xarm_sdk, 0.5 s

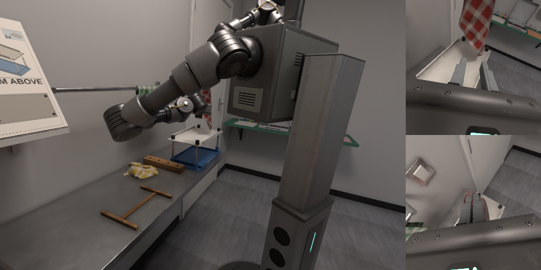R 592 -84 492, 68 -23 -70, -32 -95 0, 2. L 445 56 312, 69 -64 -34, -68 -73 0, 28. Base. Camera -382 667 487, 76 -58 -28, -59 -81 7
right.set_servo_cartesian([592.1, -84.1, 491.7, 179.9, -45.9, -18.5])
right.set_gripper_position(15)
left.set_servo_cartesian([444.9, 55.7, 312.0, 179.4, -70.0, -42.5])
left.set_gripper_position(216)
base.move(0.0, 0.0, 0.0)

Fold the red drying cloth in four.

right.set_servo_cartesian([594.1, -87.3, 497.7, 179.8, -45.9, -3.3])
right.set_gripper_position(23)
left.set_servo_cartesian([444.9, 55.3, 312.1, 179.5, -70.0, -42.6])
